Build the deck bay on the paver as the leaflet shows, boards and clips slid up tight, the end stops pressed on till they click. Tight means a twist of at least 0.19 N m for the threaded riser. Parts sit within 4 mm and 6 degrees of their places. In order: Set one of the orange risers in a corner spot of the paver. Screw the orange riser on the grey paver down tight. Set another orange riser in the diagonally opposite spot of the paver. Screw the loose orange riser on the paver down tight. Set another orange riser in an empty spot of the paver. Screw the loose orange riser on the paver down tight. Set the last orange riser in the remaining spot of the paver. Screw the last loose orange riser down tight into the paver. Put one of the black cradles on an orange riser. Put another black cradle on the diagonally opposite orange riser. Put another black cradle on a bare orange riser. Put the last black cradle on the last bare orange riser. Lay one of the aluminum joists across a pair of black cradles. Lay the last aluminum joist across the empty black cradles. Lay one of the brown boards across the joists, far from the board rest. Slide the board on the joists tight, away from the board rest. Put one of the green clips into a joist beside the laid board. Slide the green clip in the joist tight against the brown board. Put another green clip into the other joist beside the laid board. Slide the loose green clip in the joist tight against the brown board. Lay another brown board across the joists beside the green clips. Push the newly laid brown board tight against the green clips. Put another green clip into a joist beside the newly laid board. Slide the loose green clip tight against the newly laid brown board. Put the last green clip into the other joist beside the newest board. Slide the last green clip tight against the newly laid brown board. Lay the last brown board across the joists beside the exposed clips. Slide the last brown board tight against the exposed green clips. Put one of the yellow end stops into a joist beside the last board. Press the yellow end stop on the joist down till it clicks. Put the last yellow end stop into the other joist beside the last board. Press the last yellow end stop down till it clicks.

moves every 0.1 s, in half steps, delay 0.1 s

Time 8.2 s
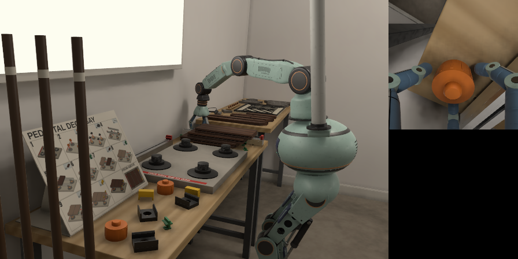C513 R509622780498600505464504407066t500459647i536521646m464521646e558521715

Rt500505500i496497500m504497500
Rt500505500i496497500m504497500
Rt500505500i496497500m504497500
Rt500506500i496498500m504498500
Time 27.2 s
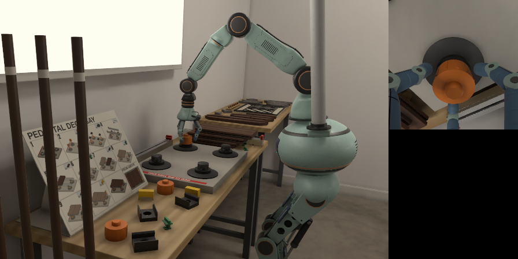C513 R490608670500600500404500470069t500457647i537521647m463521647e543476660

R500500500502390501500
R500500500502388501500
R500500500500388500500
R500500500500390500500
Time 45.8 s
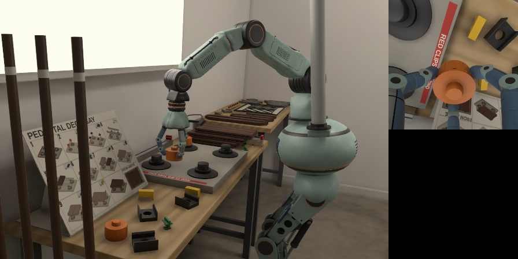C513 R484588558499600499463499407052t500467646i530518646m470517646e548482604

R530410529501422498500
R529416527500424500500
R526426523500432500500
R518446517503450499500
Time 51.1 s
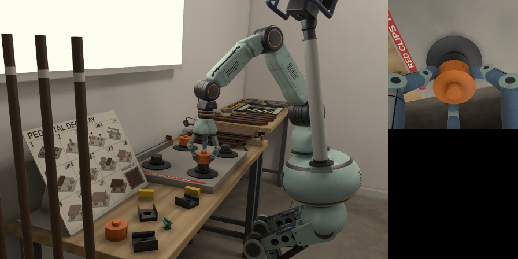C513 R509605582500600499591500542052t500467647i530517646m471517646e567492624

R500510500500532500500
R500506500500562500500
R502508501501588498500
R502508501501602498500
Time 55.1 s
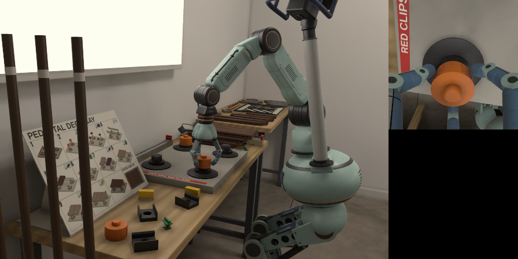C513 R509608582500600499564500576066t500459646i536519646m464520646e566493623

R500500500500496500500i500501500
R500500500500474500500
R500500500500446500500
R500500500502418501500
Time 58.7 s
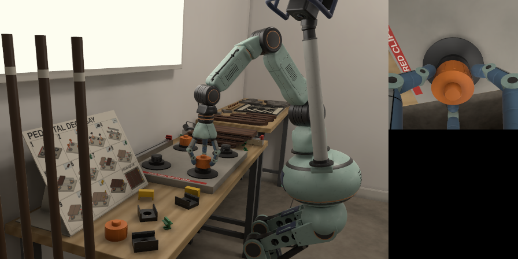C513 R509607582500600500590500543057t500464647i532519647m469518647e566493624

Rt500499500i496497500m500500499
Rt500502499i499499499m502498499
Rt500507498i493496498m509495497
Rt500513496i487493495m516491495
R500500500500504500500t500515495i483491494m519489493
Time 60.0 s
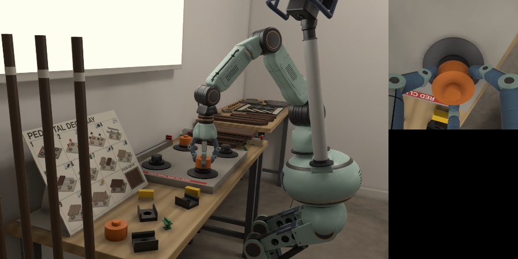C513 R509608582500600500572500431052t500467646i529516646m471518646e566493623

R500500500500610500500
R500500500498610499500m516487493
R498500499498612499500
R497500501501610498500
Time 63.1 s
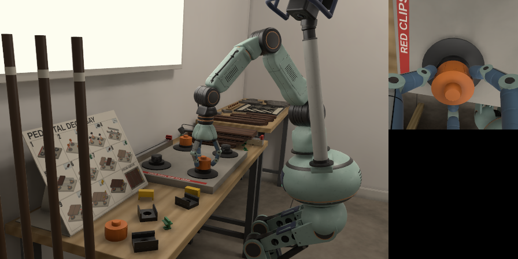C513 R509609582500600500564500577057t500464647i531518646m468519647e565493623

Rt500494500i506503500m495502500
Rt500497500m497502500
R500500500500496500500m499501500
R500500500500474500500
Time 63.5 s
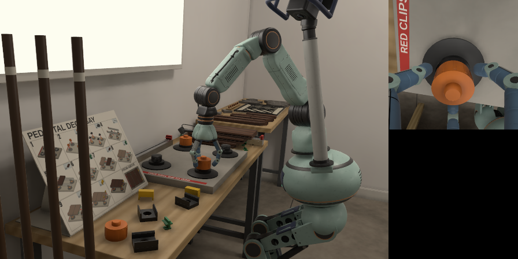C513 R509609582500600500563500577069t500457646i537521646m463521647e565493623

R500500500500446500500
R500500500500420500500
R500500500500400500500
R500500500500394500500
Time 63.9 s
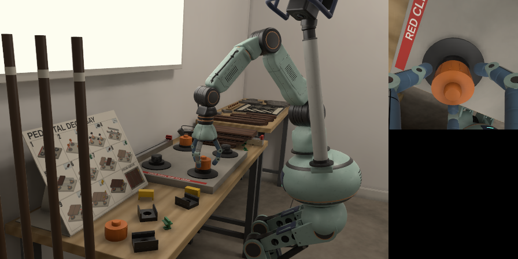C513 R509609582500600500522500598069t500457646i537521646m463521647e565493623

R500500500500388500500
R500500500500390500500
R500500500499392502500
R500500500499392502500
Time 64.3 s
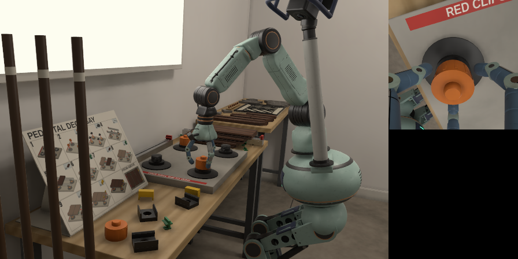C513 R509609582501600500442500581069t500457646i537521646m463521647e565493623

R500500500500390500500
R500500500500390500500
R500500500500390500500
R500500500502390501500
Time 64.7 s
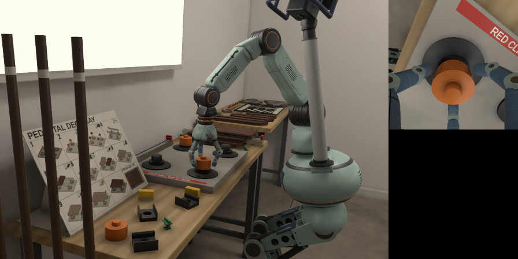C513 R509609582500600500401500512069t500457646i537521646m463521647e565493623

R500500500499390502500
R500500500500390500500
R500500500500390500500
R500500500500388500500
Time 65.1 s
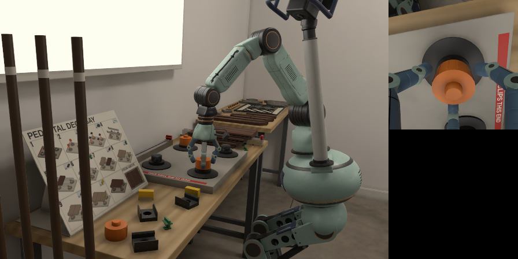C513 R509609582500600500425500434069t500457646i537521646m463521647e565493623

R500500500500388500500
R500500500500390500500
R500500500499392502500
R500500500499392502500
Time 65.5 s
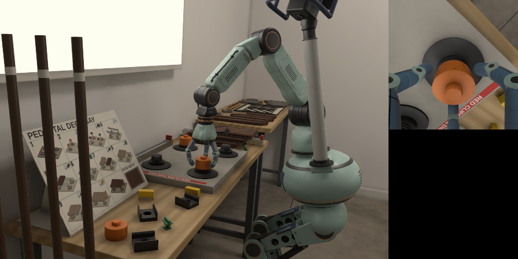C513 R509609582500600500500500400069t500457646i537521646m463521647e565493623

R500500500502390501500
R500500500502390501500
R500500500500390500500
R500500500500390500500
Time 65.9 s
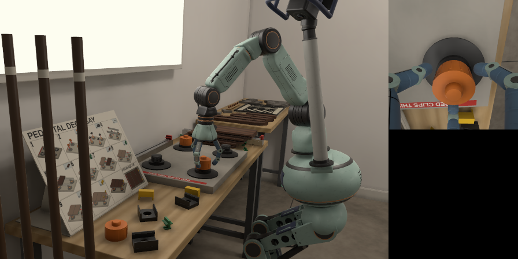C513 R509609582500600500573500432069t500457646i537521646m463521647e565493623

R500500500499390502500
R500500500499392502500
R500500500500398500500
R500500500500420500500
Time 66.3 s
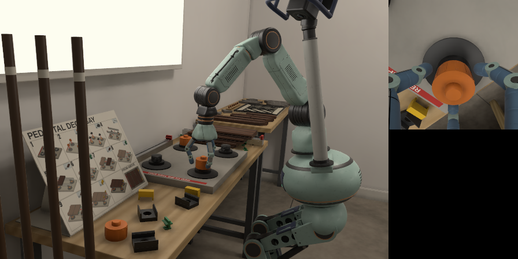C513 R509609582500600500600500508069t500457646i537521646m463521647e565493623

R500500500500442500500t500505500i496498500m504497500
R500500500500470500500
R500500500500492500500t500505500i496498500m504498500
Rt500505500i496498500m505498500
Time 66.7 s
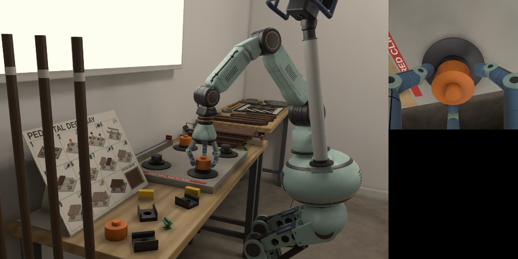C513 R509609582500600500590500543062t500461647i534519646m466519647e565493623

Rt500505500i496498500m505498500
Rt500505500i496498500m504497500
Rt500499500i496498500m500499500
Rt500501500i499499500m502499500
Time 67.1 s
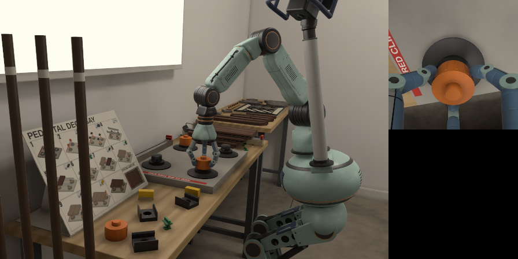C513 R509609582500600500590500543055t500464647i530517647m469518647e565493623

Rt500507498i493496498m509495497
R500500500t500513497i487493496m515491495
R500500500500504500500t500515495i483491494m518489493
R500500500500526500500i484491494
R500500500500554500500
R500500500500580500500
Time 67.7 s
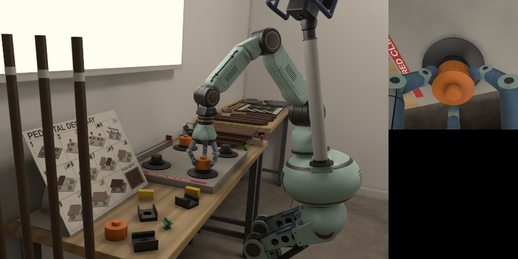C513 R509609582500600500596500529052t500467646i529517646m470518646e565493623

R500500500500598500500
R500500500500608500500
R500500500500610500500
R500500500500610500500
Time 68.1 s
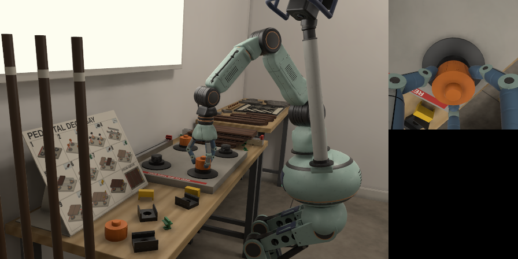C513 R509609582500600500590500457052t500467646i529517646m471518646e565493623

R500500500500610500500
R500500500500610500500
R500500500498610499500
R500500500498612499500
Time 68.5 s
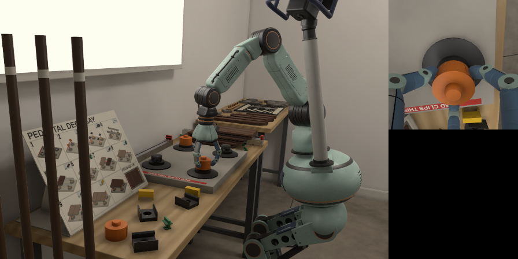C513 R509609582499600500529500404052t500467646i529517646m471518646e565493623

R498500499501612498500t500513496m516487494
R498500499501610498500
R499500502500610500500
R499500502500610500500
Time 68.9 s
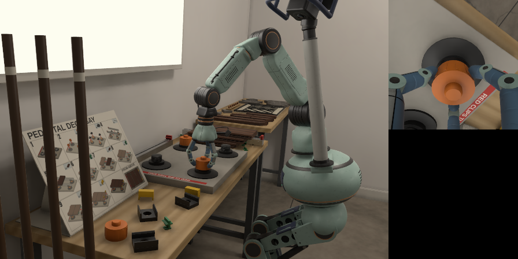C513 R509609582500600501448500415052t500466646i529516646m471518646e565494623

R499500502500612500500
R499500502498612499500
R499500502498610499500i483492494m515488494
R499500502500610500500
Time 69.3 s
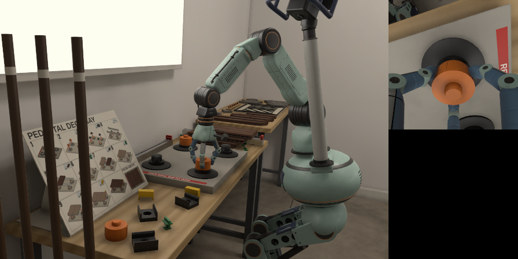C513 R509609582500600500402500481052t500466646i530516646m471518646e565494623

R499500502500612500500
R499500502500612500500
R499500502500610500500
R500500500500610500500
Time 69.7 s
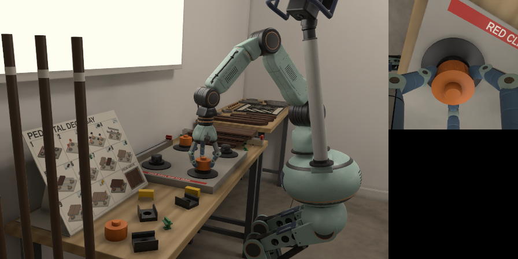C513 R509609582500600500421500561052t500466646i529516646m471517646e565494623

R500500500500608500500
R499500502498610499500
R499500502498608499500
R500500500500606500500
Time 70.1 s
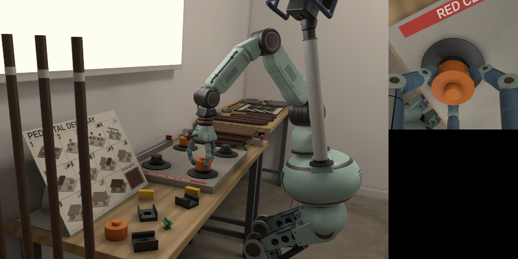C513 R509610582500600500492501600052t500466646i529516646m470517646e565494623

R500500500500602500500
R500500500500582500500
R500500500500558500500
R500500500500530500500
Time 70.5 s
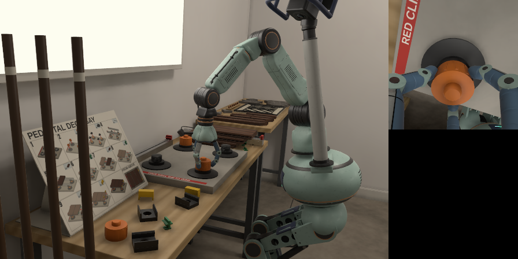C513 R509610582500600500557500582052t500466646i529517646m470517646e565494623

R500500500500510500500
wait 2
Rt500507498i492496497m508494497
Rt500499500i499500500m501500500
Rt500498500i502501500m498501500
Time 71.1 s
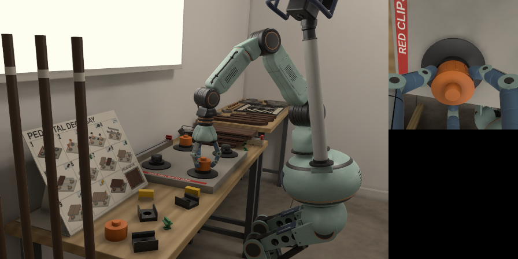C513 R509610582500600500564500577055t500464647i530517646m469518647e565494623

Rt500496500i504502500m497502500
Rt500493500i507504500m494503500
Rm494503500
Rm496502500
Rm499501500
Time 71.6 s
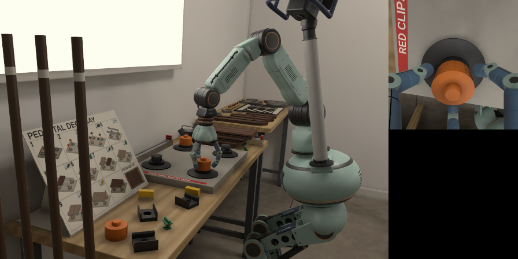C513 R509610582500600500564500577068t500458647i536521646m463521647e565494623

R500500500500484500500
R500500500500458500500
R500500500500428500500
R500500500500404500500
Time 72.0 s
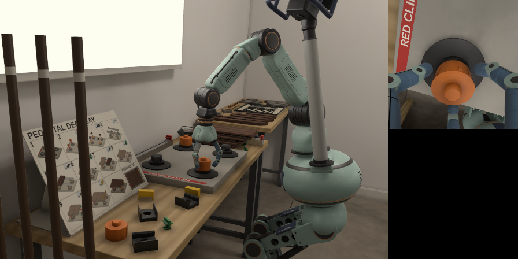C513 R509610582500600500537500593069t500458647i537521646m463521647e565494623

R500500500500392500500
R500500500500386500500
R500500500500386500500
R500500500499388502500
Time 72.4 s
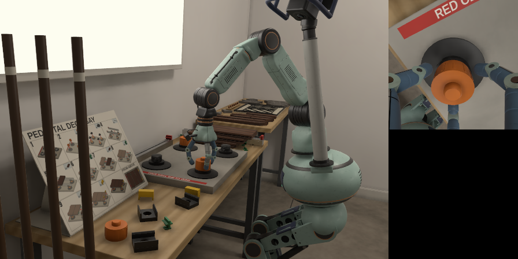C513 R509610582501600500455500589069t500458647i537521646m463521647e565494623

R500500500499402502500
R500500500500424500500
R500500500500452500500t500505500i496498500m504497500
R500500500500478500500
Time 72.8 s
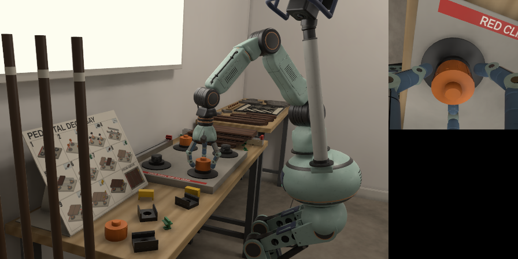C513 R509610582500600500413500550067t500458647i536521646m464521647e565494623

Rt500505500i496498500m504498500
Rt500505500i496498500m504498500
Rt500505500i496498500m504498500
Rt500505500i496498500m504498500
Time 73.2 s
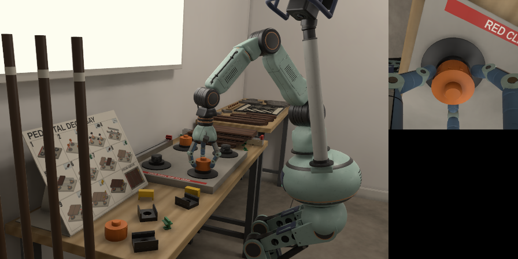C513 R509610582500600500412500547056t500464647i531518646m469518647e565494623

Rt500499500i496498500m504498500
Rt500503499i497498499m503498499
Rt500509497i491494497m509494497
Rt500514496i485491495m515491495
R500500500500516500500t500515495i484490494m517491494
R500500500500544500500m516491494
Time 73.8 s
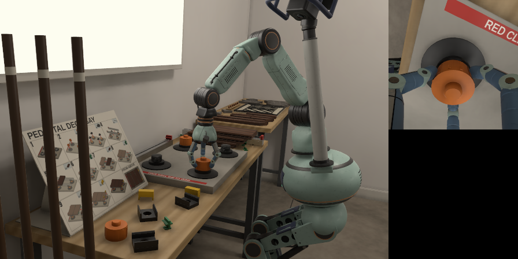C513 R509610582500600500414500552052t500466646i530517646m471517646e565494623

R500500500500572500500t500514496
R500498500500596500500m515490494
R500498500500610500500i484491494
R500500500500616500500
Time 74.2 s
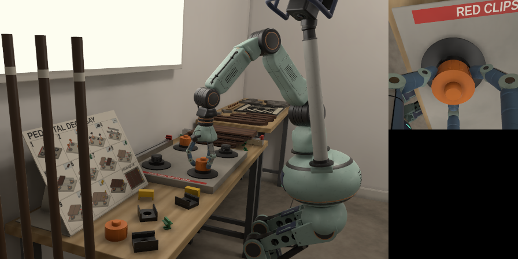C513 R509610582500600500466500594052t500466646i530517646m471517646e565494623

R500500500500612500500
R497498501501612498500
R497498501498600499500
R497498501500578500500i482493494m513488494
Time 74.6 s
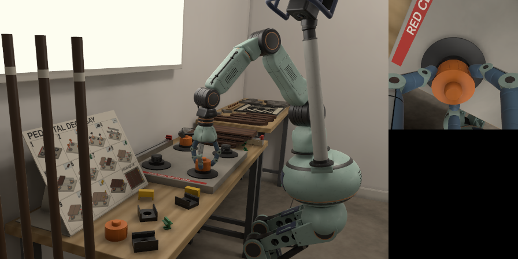C513 R509610582500600500545500589052t500466646i531513646m474521646e565494623

R499498502500550500500i481497495m511483494
R500498500500522500500i481502495m509478494
Ri480504495m507475494
Ri480506496m506474494
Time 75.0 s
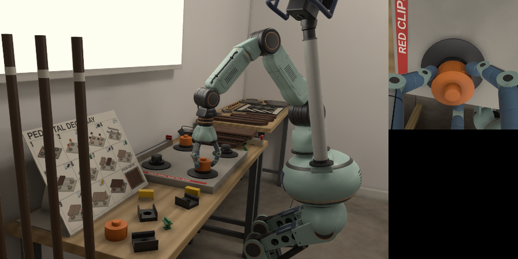C513 R509610582500600500562500578051t500466646i531510645m476524646e565494623

hold
Ri480507496
hold
hold
R501498498i480504495
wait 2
Rt500507498i491499498m505488498
Rt500499500i500499500m501500500
Rt500498500i502501500m498501500
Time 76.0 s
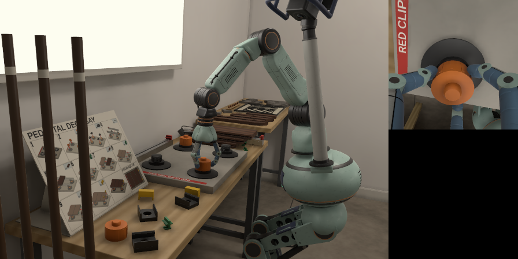C513 R509610582500600500562500578052t500466647i531514646m475524646e565494623

Rt500496500i503503500m496502500
Rt500491500i507507500m490502500
Rt500492500i507508500m489499500
Rt500495500i504506500m491498500
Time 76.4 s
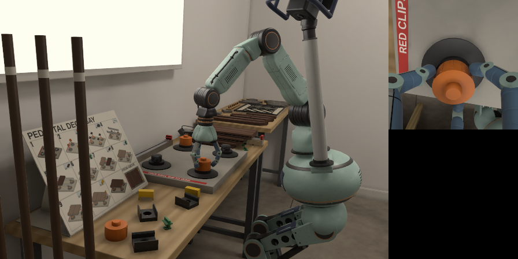C513 R509610582500600500563500577065t500459647i536518646m469526646e565494623

Ri501503500m495497500
Rm498498500
hold
Rm500499500
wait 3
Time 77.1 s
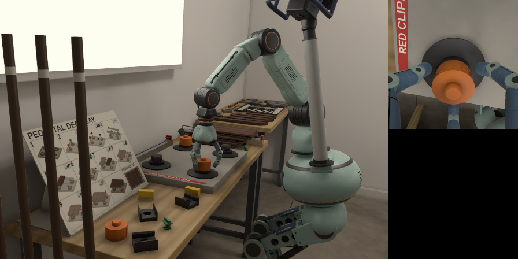C513 R509610582500600500564500577072t500456647i538522646m462522646e565494623

hold
R499502502
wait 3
R500478500
R502456501
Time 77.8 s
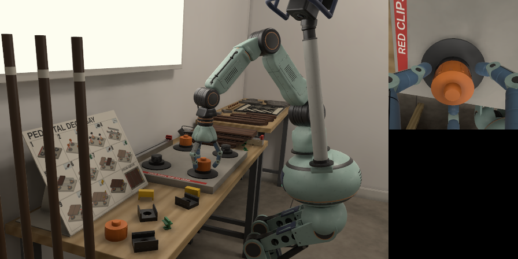C513 R509610582500600500564500577072t500456647i538522646m462522646e565493623

R504452514500502500500
R507462529
R511470544500504500500
R514478559500508500500
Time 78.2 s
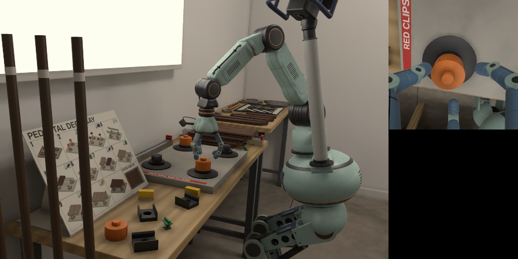C513 R510600586500600500565500576072t500456647i538522646m462522646e571488628

R520482583501510498500
R523482602501512498500
R526484613500512500500
R529488617500514500500
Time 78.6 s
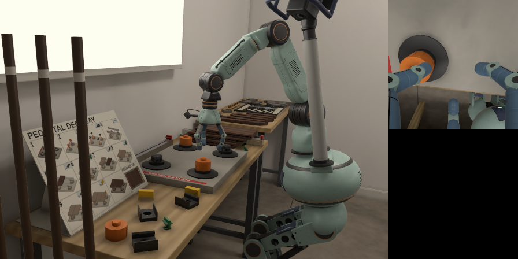C513 R514596605500600499571501571072t500456647i538522646m462522646e580482639

R530490620503514499500
R526490618503514499500
R526490618503514499500
R527490616503512499500
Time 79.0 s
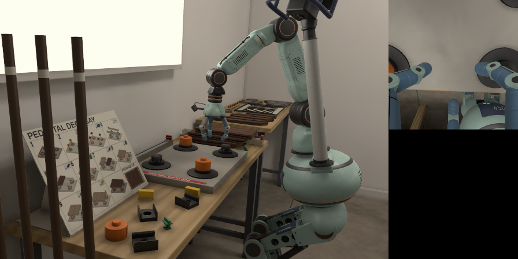C513 R521594632500600499578501563072t500456647i538522646m462522646e590478647

R527490616502512501500
R528490619502514501500
R527490620503514499500
R527490620501514498500
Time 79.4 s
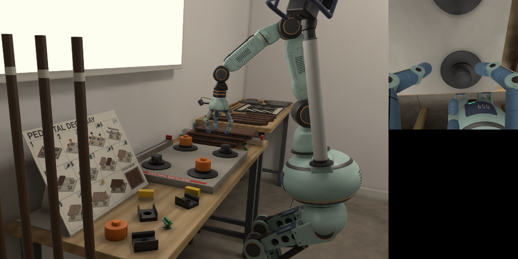C513 R527591658499600499584501555072t500456647i538522646m462522646e597476650

R527490620501514498500
R527490620503514499500
R525490620503514499500
R527490620503512499500
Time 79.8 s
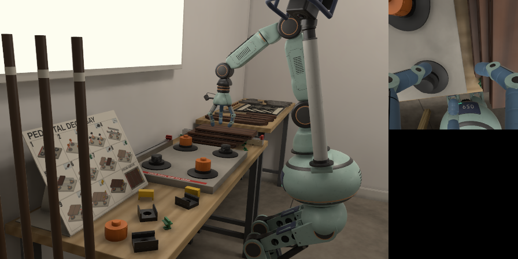C513 R533589684499600499589501545072t500456647i538522646m462522646e596476653

R525492620503512499500
R527490620503514499500
R526490622503514499500
R526490622503514499500
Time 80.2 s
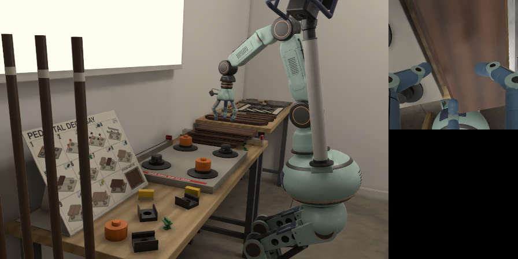C513 R539587710499600499593501536072t500456647i538522646m462522646e592479660

R526490622503514499500
R528492623501514498500
R527498620501514498500
R527506620503514499500
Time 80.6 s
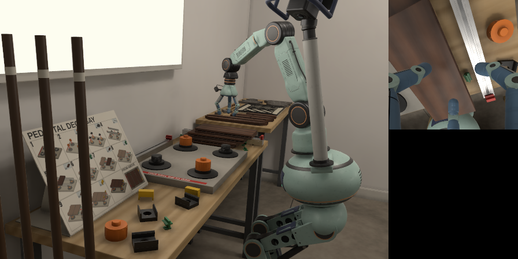C513 R545585736500600499597501526072t500456647i538522646m462522646e588484673

R524528612503512499500
R522552600502510501500
R515578574502508501500
R510592546503506499500
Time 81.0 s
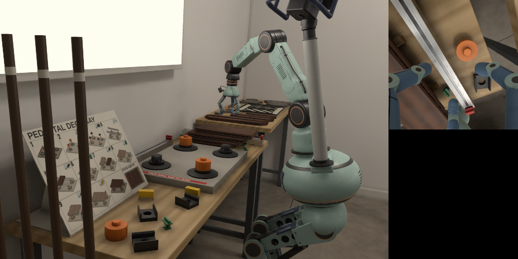C513 R550592759499600499599501517072t500456647i538522646m462522646e584494690

R503580520
R501560507
R500532500
R499512497500500500500
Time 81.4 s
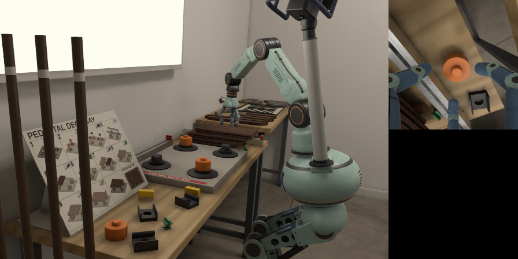C513 R551608763500600500599500515072t500456647i538522646m462522646e582500696

R498500499
hold
R500502500
R507518499
R514536499
